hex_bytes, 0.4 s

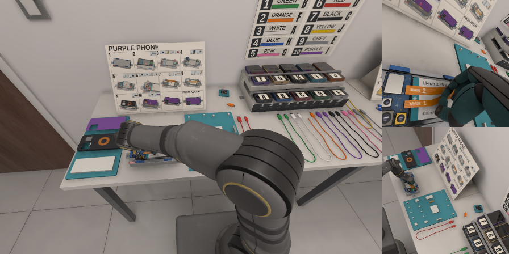R -119 521 351, -10 99 -4, 55 9 83, 0, tips 15 33 90, 16 43 91, 5 36 61. Base. Head -5 48. Camera 555, 0 74 67, 100 0 0

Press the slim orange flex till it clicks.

82B7CC83081483C8D6FFF8008008008008008008017FF7F4800800800800800
